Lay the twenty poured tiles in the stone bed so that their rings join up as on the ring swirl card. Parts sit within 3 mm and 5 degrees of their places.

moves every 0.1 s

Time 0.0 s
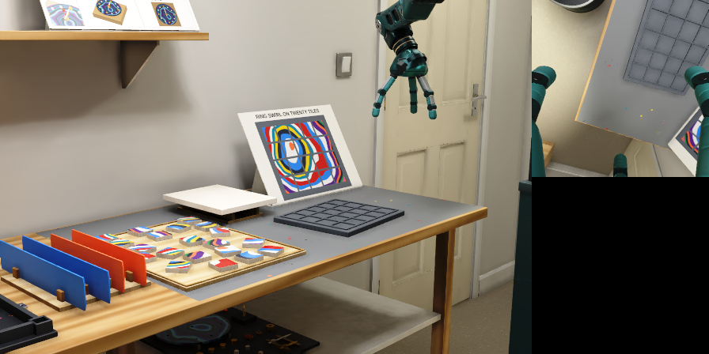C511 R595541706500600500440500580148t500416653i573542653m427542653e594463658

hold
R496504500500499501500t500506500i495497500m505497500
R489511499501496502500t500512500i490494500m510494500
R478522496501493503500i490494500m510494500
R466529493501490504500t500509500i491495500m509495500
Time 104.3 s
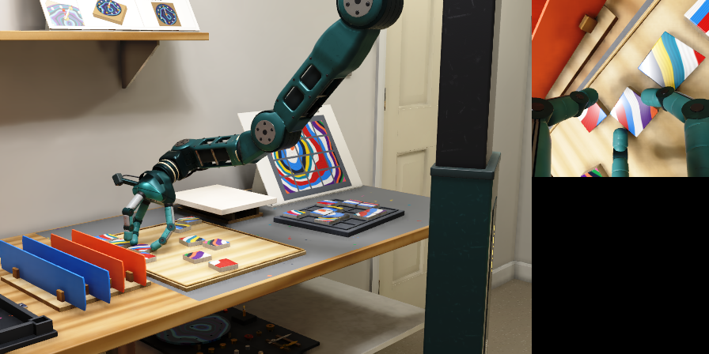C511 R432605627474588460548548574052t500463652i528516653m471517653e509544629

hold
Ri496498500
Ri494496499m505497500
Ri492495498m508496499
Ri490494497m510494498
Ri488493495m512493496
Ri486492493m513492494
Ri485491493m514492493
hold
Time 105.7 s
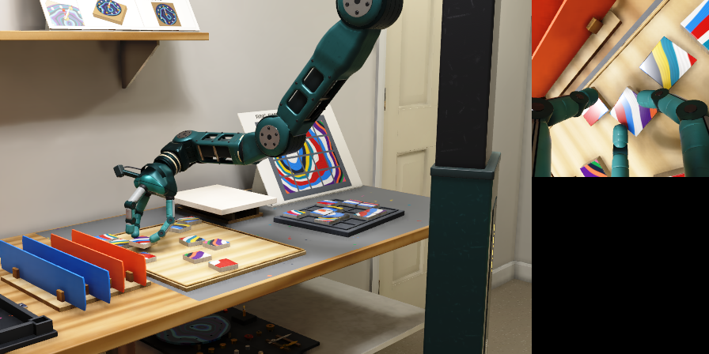C511 R433600629471589466542544579048t500463652i526515653m474515653e511546627

R518480512521487514500
R523479514526485516500
R528480515530483516500
R531481517533482516500
R535483519536481515500
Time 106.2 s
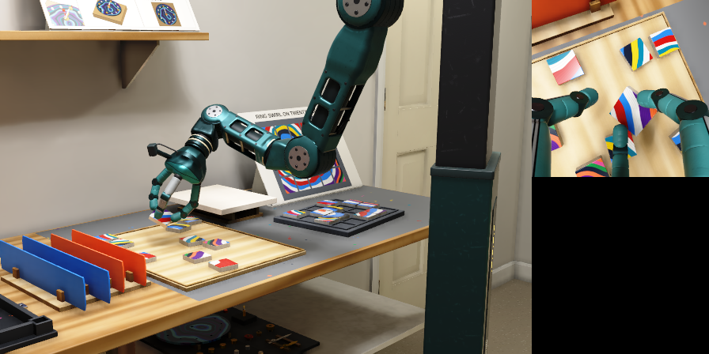C511 R446590638450586501508504600048t500463652i526515653m474515653e527556619

R538487520538481513500
R542492520539481508500
R546497521540481503500
R549501521540479498500
R551504521539478493500
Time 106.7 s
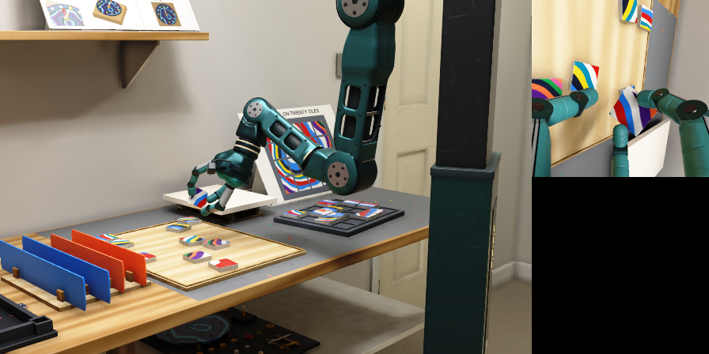C511 R469587650435568534476439576048t500463652i526515653m474515653e547562606

R553505520537477487500
R553505520534477483500
R552503520531476478500
R551500520528475474500
R551498520524476470500
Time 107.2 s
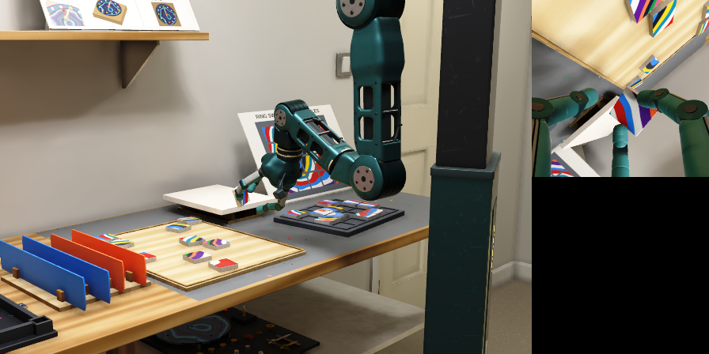C511 R496588660440568543431430514048t500463652i526515653m474515653e559562594

R553497521521476467500
R554497522517477465500
R555498521513478463500
R554500520509479461500
R553502520507479460500
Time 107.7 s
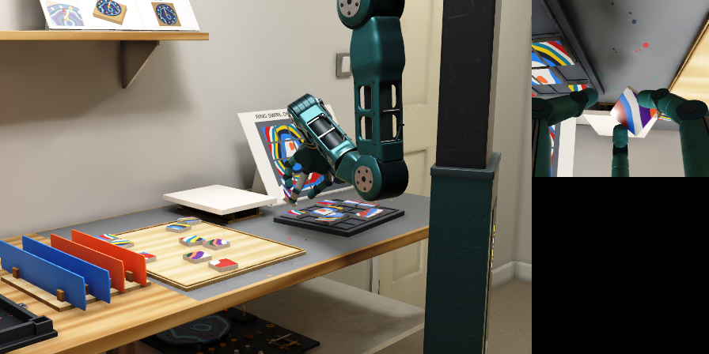C511 R525587671472586543407486467048t500463652i526515653m474515653e560562591

R550507520504479459500
R548512519500480459500
R544517519497481460500
R540521518495482462500
R529521513494486470500
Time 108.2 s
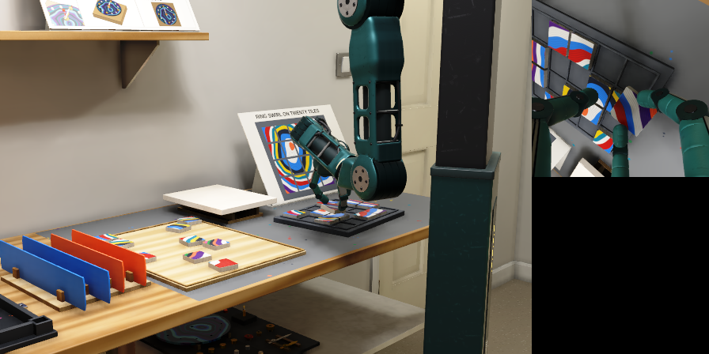C511 R550595680519591538434541437048t500463652i526515653m474515653e559562591

R519517508495490479500
R509510504497495489500
R503504501
hold
hold
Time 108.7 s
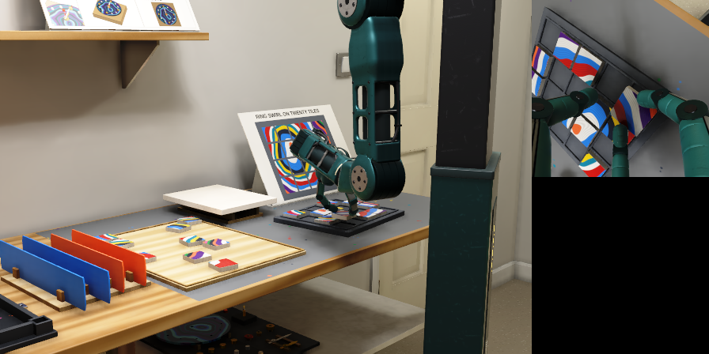C511 R553598681529589536444547432048t500463652i526515653m474515653e559562591

R500505500
R500510500
R500512500
R500511500
R499508500
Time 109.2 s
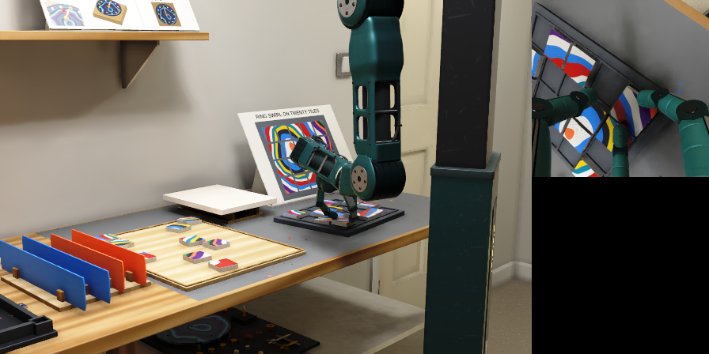C511 R554603681529589536444546432048t500463652i526515653m474515653e559562591

R500506499
hold
R500502500
hold
Ri497498499m503498499
hold
Ri499499500m501499500
Ri501500500m499500500
R500500500t500498500i501501500m499501500
R500499500t500497500i502501500m498501500
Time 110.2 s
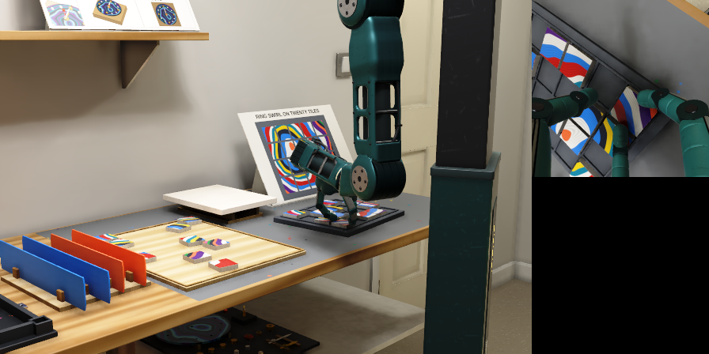C511 R553604681529589536444546431049t500463652i526515653m474515653e559562591

R500493500i503501500m497502500
R497486498500499500500t500501500
R483479489498495502500i505503499m495503499
R468476479495491504500t500503500i504502499m497502499
R456477471493487506500
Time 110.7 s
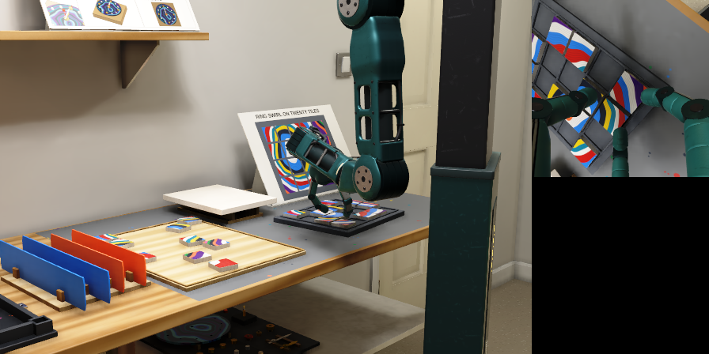C511 R547596677525590535447543427056t500463652i531518653m469518652e561562590

R449482466492485508500i501500500
R446490463490484510500
R444496461488483511500
R444499461487483512500
R445500461487483512500
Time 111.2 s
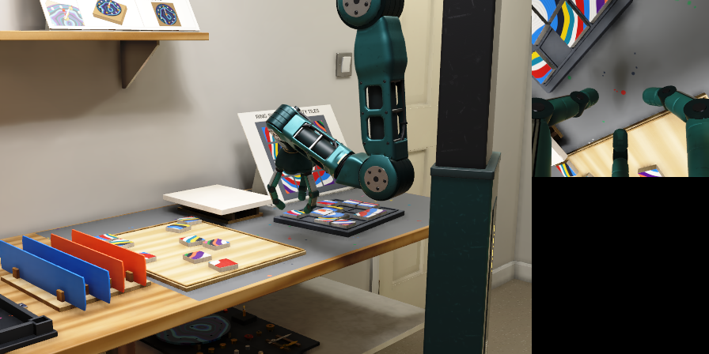C511 R519591657501597523466522408056t500464652i532518653m468518652e563562593

R445500461487484511500
R444499460488484510500
R445499459488483509500
R446500459488483508500
R446503458489484507500
